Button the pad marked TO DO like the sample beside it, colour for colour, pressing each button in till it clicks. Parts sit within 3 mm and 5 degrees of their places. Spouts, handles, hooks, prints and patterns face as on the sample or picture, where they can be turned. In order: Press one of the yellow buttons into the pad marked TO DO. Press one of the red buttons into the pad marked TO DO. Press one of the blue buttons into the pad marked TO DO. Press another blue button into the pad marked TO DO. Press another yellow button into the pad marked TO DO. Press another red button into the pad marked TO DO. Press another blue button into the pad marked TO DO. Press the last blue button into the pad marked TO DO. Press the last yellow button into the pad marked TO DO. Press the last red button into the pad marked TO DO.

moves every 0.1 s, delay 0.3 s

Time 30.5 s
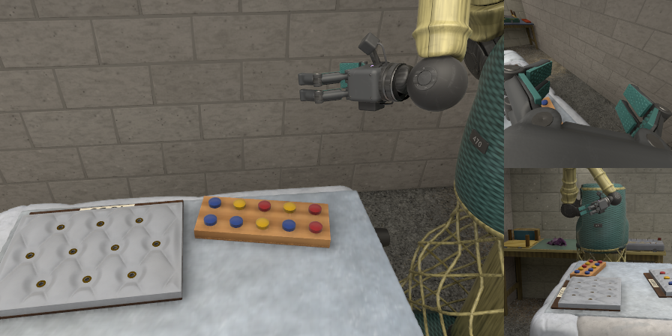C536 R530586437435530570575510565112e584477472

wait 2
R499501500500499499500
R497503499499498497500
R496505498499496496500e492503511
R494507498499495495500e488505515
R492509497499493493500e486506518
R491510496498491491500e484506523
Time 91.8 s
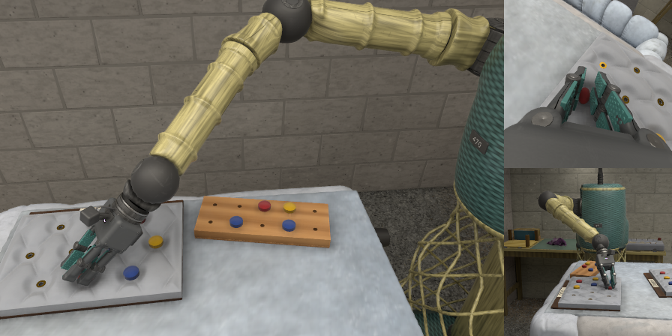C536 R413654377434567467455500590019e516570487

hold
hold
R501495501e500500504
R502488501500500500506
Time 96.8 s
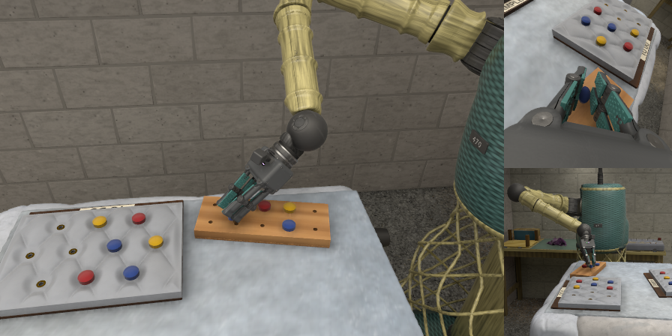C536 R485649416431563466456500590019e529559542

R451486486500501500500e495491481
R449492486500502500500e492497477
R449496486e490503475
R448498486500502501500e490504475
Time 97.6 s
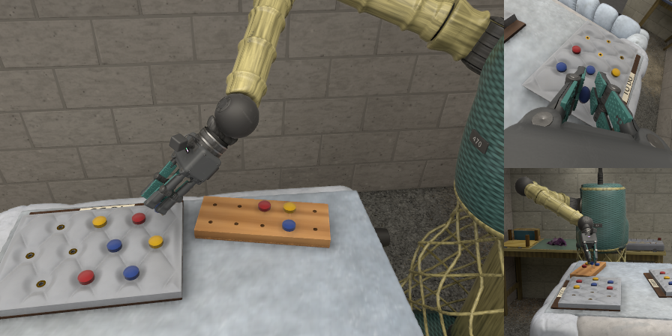C536 R445635405430564469460500591019e526550527

R449507487500502500500e489516466
R450512487e489521464
R452514487500501501500e490524464
R459516489500501501500e491525467
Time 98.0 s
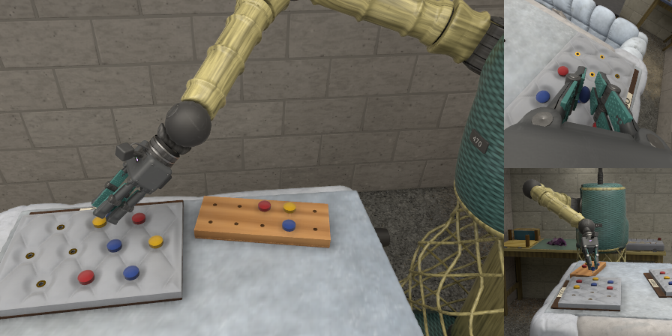C536 R422637399430564470461500592019e521553513

R467515492e493523473
R478511495e496518483
R488507497
R495504499
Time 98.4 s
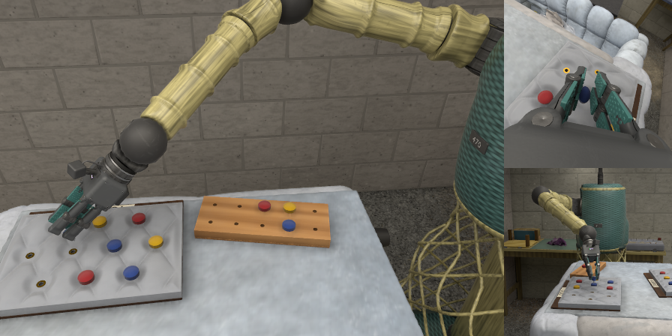C536 R403642394429564471463500593019e517563497

hold
hold
hold
R503502502
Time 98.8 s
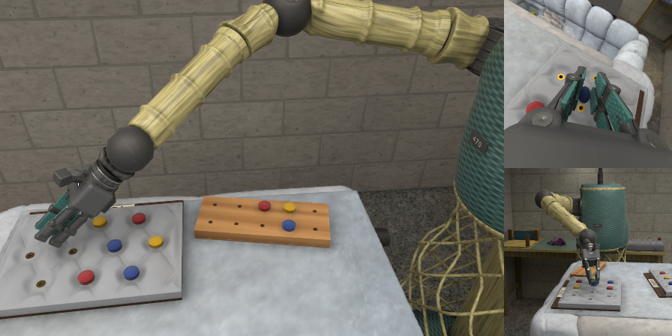C536 R397645392428564471463500593019e516568492

R506505504
R507508505
R507510504
R504513503
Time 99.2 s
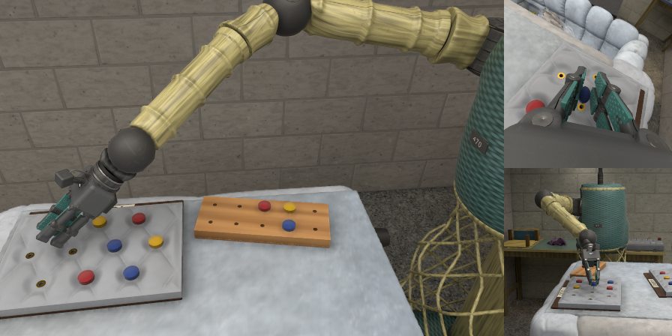C536 R398645393428564472463500593019e516568492

R502515501
R501514500e498510500
R500510500e499509501
R500508500
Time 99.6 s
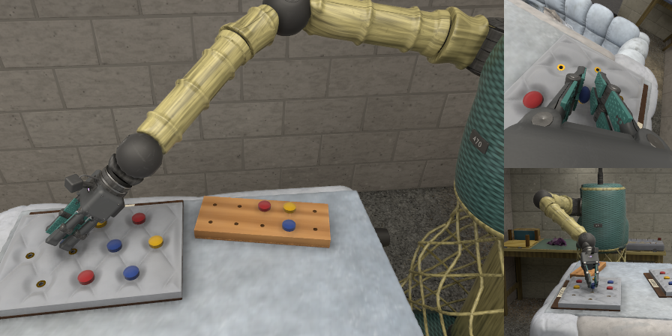C536 R400650395428564471463500593019e516569494

R500506500
hold
hold
R500507500
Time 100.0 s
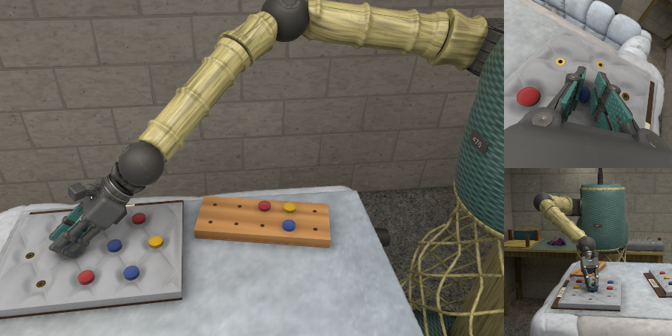C536 R401655395429564471463500593019e515572494

R500511500
R499512500
R499510499
R499504498
R499498498
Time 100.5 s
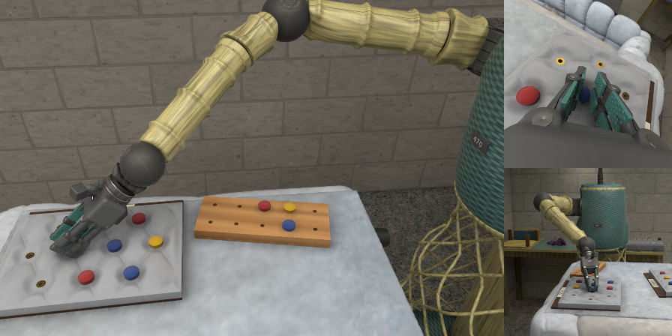C536 R401655395428563471463500593019e515573494

R499497498
hold
hold
R499498498e499503500
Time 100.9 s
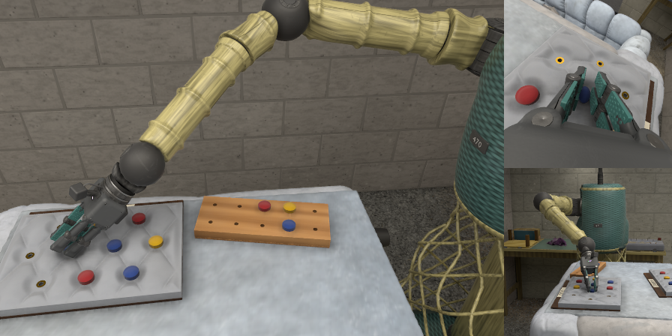C536 R401655395428564472463500593019e515572494

R499500498500500501515
hold
hold
hold
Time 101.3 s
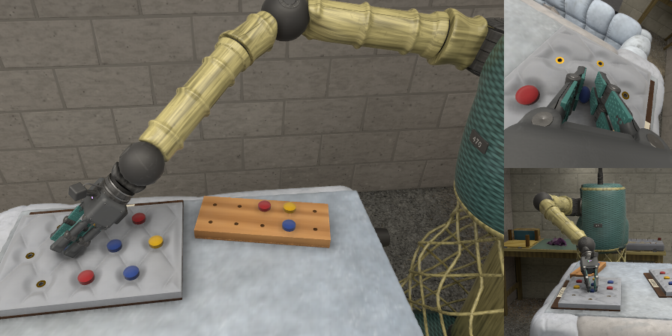C536 R401655395429564471463500593020e515572494

R500501500
R500497500
R501490500500501500506
R505478500500500500500
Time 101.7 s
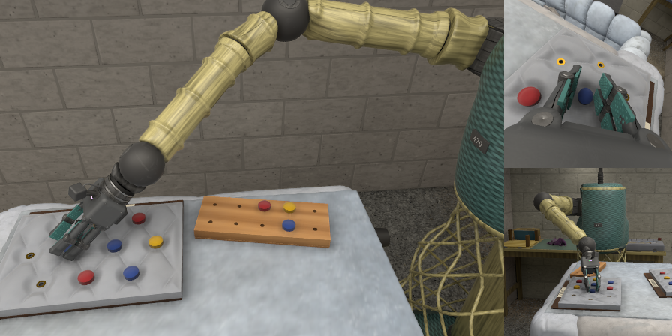C536 R401655394428564471463500593034e515572494

R512469502e504479512
R524466504e507473521
R537470506500499499500e509470528
R546476507500498500500e510472532
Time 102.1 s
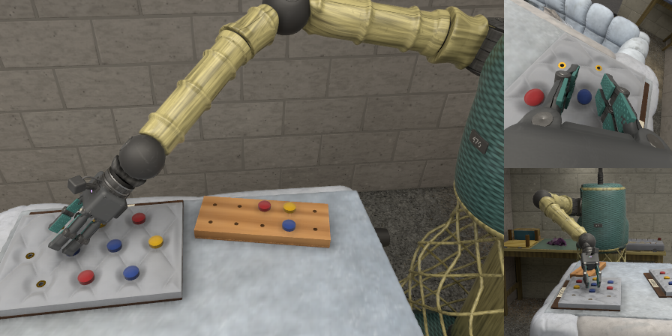C536 R402648395428563471463500593040e516568495

R551485507500498500500e511477532
R553492508501498499500e511482531
R553495508501497499500e510487530
R554497508500497499500e510489528
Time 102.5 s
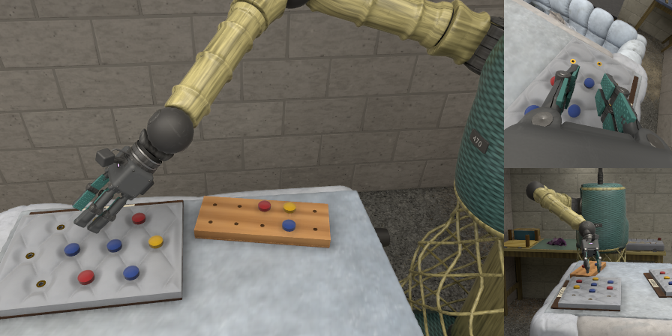C536 R419637398428563470461500592040e520556507

R554499508500498499500e510490526
R554499508500498499500e509493524
R554501508500497499500e509494523
R554501508500497499500e509494521
